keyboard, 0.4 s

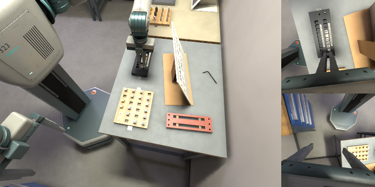R -320 466 48, 0 100 0, 45 0 90, 128. L -28 651 519, 0 100 -1, 98 0 -20, 11. Base. Camera 1540, -5 89 45, 100 5 0

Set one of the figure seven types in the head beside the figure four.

L> d21 w76 x4
